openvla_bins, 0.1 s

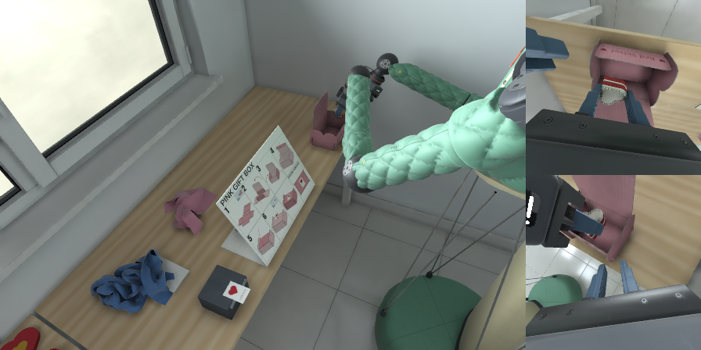R 427 -322 1564, -48 71 52, -22 -67 71, 24. L 340 -282 1531, -18 50 85, -56 65 -51, 43. Base. Camera 1802, -10 -70 -70

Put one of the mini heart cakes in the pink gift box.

127 128 126 129 128 128 56 127 129 126 129 128 128 97 128 128 128
